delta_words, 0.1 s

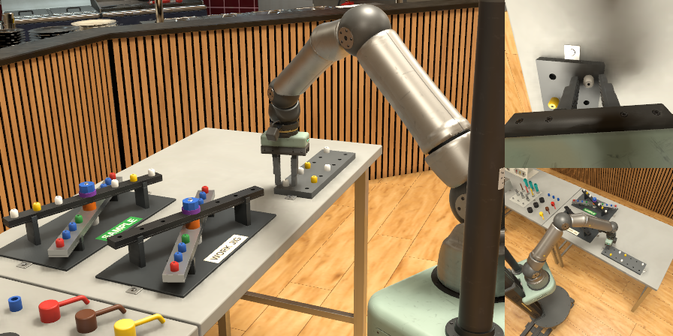R 59 592 1599, 0 100 0, -96 0 29, 30. Base. Camera 1422, -1 33 94, 100 4 0

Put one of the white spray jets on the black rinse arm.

R right 0 close 30 B500500500
